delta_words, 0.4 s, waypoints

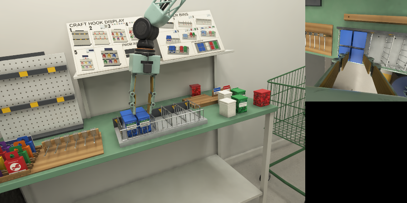R -87 289 790, -19 98 -7, 93 20 31, 62. Base. Camera 425, -4 32 95, 99 12 0

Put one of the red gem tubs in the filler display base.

R right 3 up 24 away 1 tipaway 0 B500500500
